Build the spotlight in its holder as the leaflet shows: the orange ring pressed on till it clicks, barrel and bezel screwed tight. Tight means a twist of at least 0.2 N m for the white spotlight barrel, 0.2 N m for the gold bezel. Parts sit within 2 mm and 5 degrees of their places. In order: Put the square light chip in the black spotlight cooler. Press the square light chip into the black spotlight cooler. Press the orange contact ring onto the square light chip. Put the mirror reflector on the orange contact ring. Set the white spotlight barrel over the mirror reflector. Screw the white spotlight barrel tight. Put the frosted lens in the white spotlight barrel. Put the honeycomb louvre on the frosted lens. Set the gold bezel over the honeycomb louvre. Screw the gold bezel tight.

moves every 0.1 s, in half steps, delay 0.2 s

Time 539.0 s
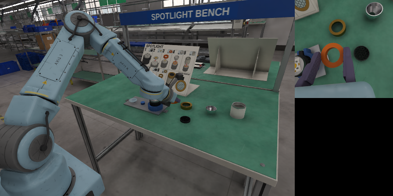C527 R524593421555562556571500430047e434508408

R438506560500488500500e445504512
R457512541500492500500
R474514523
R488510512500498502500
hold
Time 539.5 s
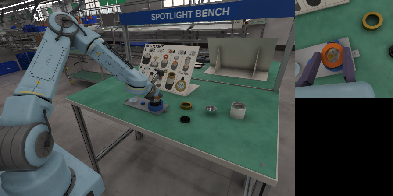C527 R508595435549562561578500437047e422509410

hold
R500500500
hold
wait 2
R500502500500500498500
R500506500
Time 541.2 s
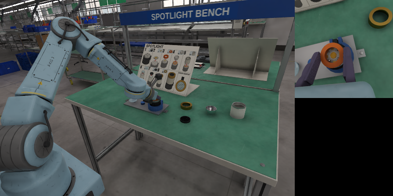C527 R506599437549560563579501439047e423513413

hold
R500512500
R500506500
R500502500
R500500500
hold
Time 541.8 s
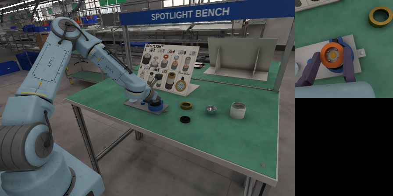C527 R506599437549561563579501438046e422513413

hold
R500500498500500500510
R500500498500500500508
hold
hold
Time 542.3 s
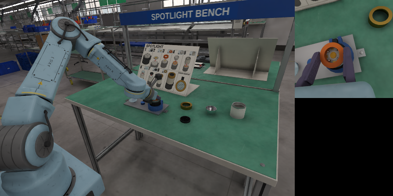C527 R506599437549561562578500438050e422512413

R502500500
R504498499
R504498497
hold
hold
hold
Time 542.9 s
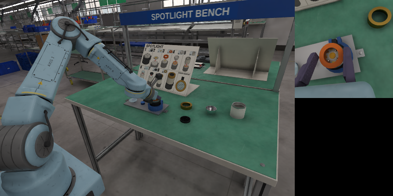C527 R507599436549561562579500438054e422512413

R502484500
R511468496500502500503
R542470486500506500500
R575482476500508500500
R592492469500510500500
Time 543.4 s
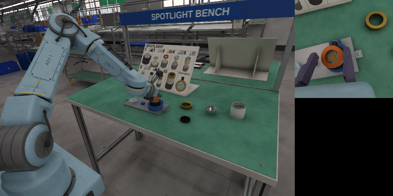C527 R509594436550561561578500437056e422509411

R595496466500510500500
R597500466500512500500
R599504465500514500500e569530498
R597506466500514500500
R599508465500514498500
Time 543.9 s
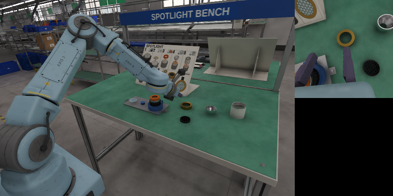C527 R535593427556561556571500429057e440511408

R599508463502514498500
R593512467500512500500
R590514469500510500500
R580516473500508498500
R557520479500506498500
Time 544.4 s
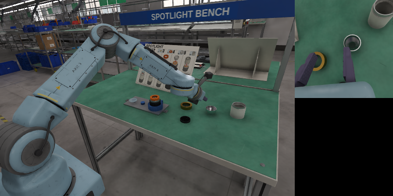C527 R562596418562561549562500421057e459521406

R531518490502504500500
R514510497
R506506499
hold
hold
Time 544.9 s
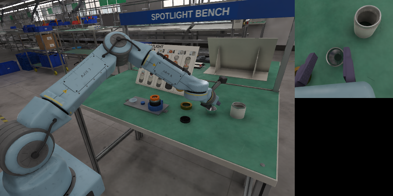C527 R573600414565561546558500419057e470528403

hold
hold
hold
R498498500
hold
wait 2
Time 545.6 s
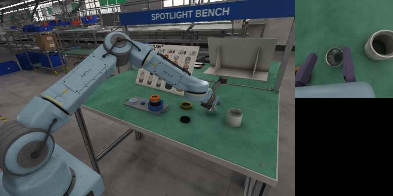C527 R573600414565561546558500419057e470528403

R500512502
R498524502
R499534504498500500500
R498534502
R498532502
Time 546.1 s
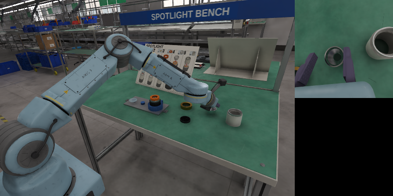C527 R573603415565561546558500419057e471530403

R500522500500500500495
R498510502
R497504505
hold
R500500500
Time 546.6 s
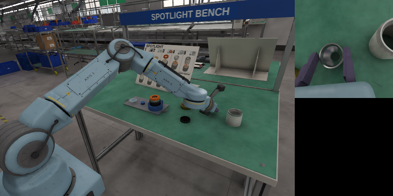C527 R572609415564561546558500419052e472534405

R500500500500500500492
hold
hold
R500498500500500500493
hold
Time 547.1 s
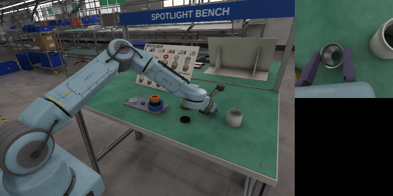C527 R572609416565561546558500419048e471534405

hold
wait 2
R498482500e492492503
R491462504500498500500
R464448513500496500500
R437444520500492500500
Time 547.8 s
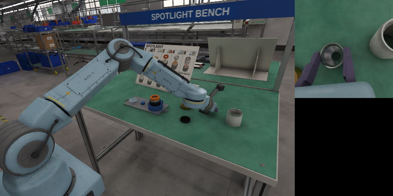C527 R572608415565561546558500419047e471534405

R418446527500490500500
R410458529500488500500
R402466532500486500500
R402472532500488502500
R401478535500488502500
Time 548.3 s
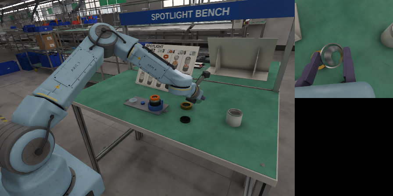C527 R554594421561561551565500424047e456518407

R399482535498486500500e419466503
R397486535498486500500e419472503
R399490535500488500500
R404496532500490500500
R414504530500490500500
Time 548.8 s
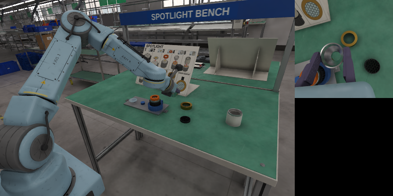C527 R527588430554561558574500432047e434507407

R439510521
R466514512500496500500
R485512505
R492506503
hold
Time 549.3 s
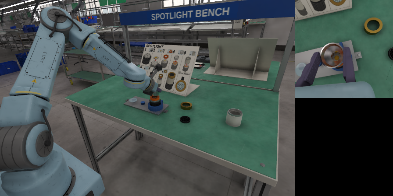C527 R507589436550561562578499438047e420505407

R500502500
hold
hold
hold
R500502500500498500500
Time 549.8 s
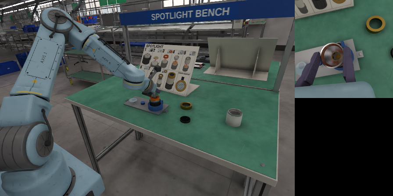C527 R506590437549561562578499438047e419505408

R500504500
R502506500
R500508500
R500510500
R500510500
hold
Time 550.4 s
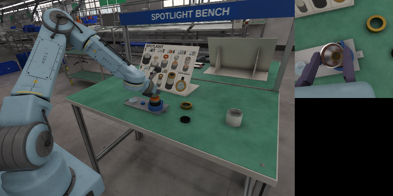C527 R506591437549561562579499439047e420506408

hold
hold
hold
R500502500500500502510
R500502500500500502507
hold
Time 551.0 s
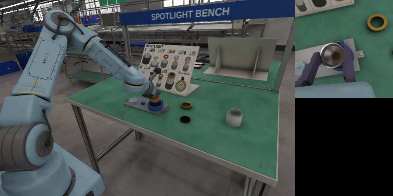C527 R506592437549561562579500439050e420507409

hold
R502498500
R504498497
R504498497
hold
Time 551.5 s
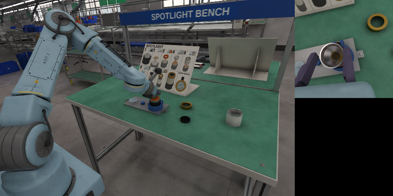C527 R507592437548561563579500439054e421507409

hold
R502482498
R511464494500502500513
R541464478500504500500
R570476463500508500500
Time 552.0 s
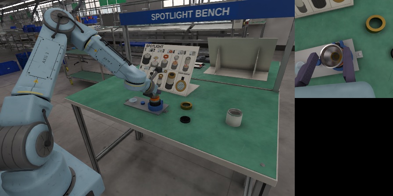C527 R508588436549561562579500438055e421504406

R589486451500512500500e560506493
R592492448500512498500
R594500448500514498500
R596502446500516500500
R592504448500516500500
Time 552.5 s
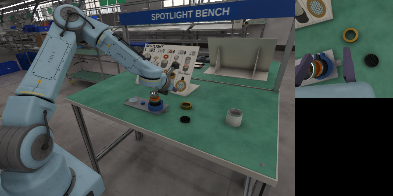C527 R528584425554561558573499432067e433504404

R592506448500516500500
R594508446500516500500
R594510446502516500500e570536491
R594510448502518498500
R593512450500516498500
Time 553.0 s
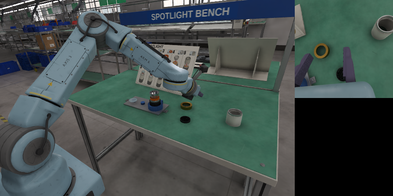C527 R554586411562561549562500421067e453510402

R590514449500514500500
R592516448500514500500
R587520453500512498500
R576522460500510498500
R553520470500508500500
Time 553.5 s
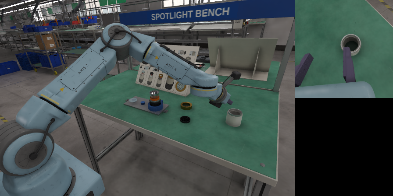C527 R582591396570560539549500413067e476524395

R531518482
R513512495
R506504499
R500500500
hold
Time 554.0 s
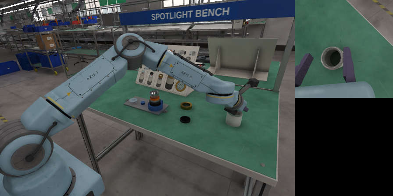C527 R591595391571561536545500411067e483529392

hold
hold
R496514503
R495530505502502500500
R497544505
R498552502e509540515
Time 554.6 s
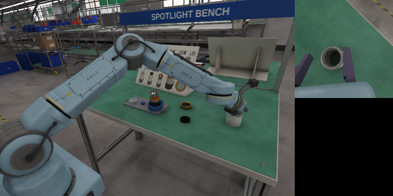C527 R590597391571560536545500411067e483531392

R500546500
R498532502500498498494
R498514502
R497504505500500500500
hold
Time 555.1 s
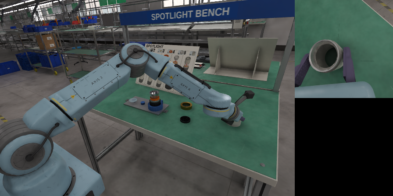C527 R590608392571560536545500411064e485538395

hold
R500500500500500500491
hold
hold
hold
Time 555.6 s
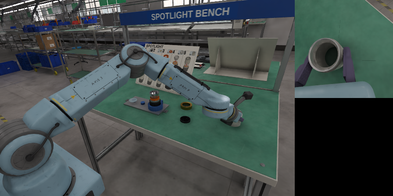C527 R589608393571560536545500411058e484538395

hold
R500500500500500500490
hold
hold
R498480500
R492456503500498500500
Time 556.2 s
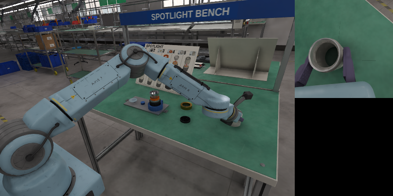C527 R589608393571560536545500411058e484538395

R472436515500494500500
R450432527500492500500
R430436539500490500500
R419446543500488502500
R411456547500486502500
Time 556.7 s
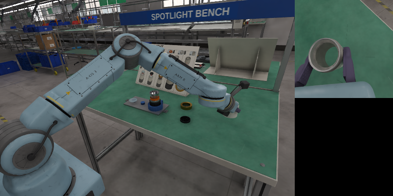C527 R583596396570560539549500413058e478527396

R407464550500484500500
R406472552500484500500e424456516
R406476552500484500500e423462514
R406478552500484500500e425462510
R404482552500484500500
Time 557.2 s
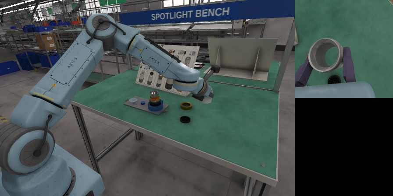C527 R559584409564560548560500420058e458512400

R402486555500484502500
R402488555500484502500
R402492553500486500500
R402496553500486500500
R408502552500488500500e428490505
